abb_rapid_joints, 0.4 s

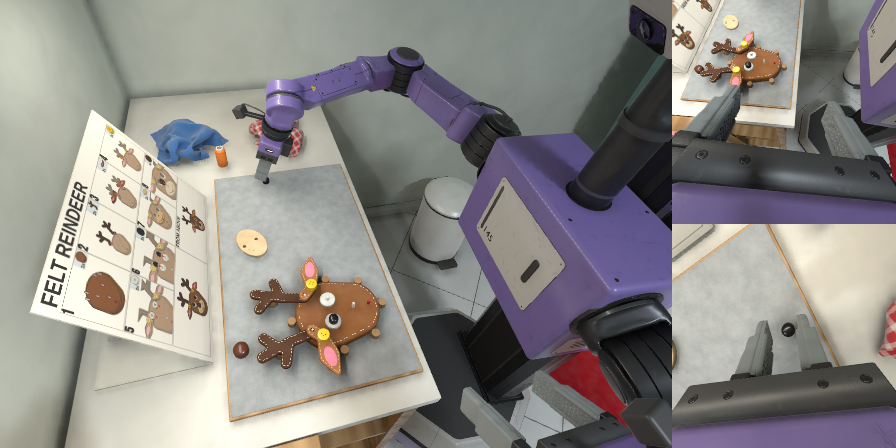R joints 108 68 77 99 56 95 18, 569 -373 53, 31 -8 -95, -25 -97 0, 30. L joints 148 110 74 133 111 103 -79, 303 254 239, 17 -82 -55, -98 -9 -18, 94. Torso joints 583. Base. Camera 539 332 661, -15 -63 -76, -98 17 6
T_ROB_R: MoveAbsJ [108.0,67.5,76.6,99.1,55.5,94.6,17.6], vmax, fine, tool0;
T_ROB_R: g_MoveTo 29.9;
T_ROB_L: MoveAbsJ [147.6,110.1,73.9,132.7,110.7,103.4,-78.8], vmax, fine, tool0;
T_ROB_L: g_MoveTo 94.0;
Set_torso [582.7];
Set_base [0.0,0.0,0.0];

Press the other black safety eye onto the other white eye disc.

T_ROB_R: MoveAbsJ [107.4,67.9,76.4,99.3,55.0,93.4,18.7], vmax, fine, tool0;
